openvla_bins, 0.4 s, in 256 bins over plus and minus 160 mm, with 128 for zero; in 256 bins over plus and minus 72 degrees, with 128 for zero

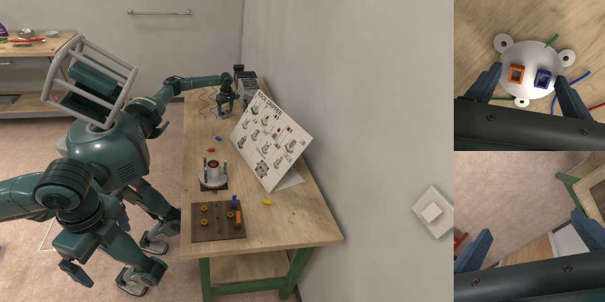R -244 205 495, -3 75 66, 29 -62 73, 110. L -9 -244 1489, -3 75 66, -80 38 -47, 74. Base. Camera 820, 3 -75 -66

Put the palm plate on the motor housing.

128 128 128 128 128 128 255 128 128 128 128 128 128 107 128 128 128
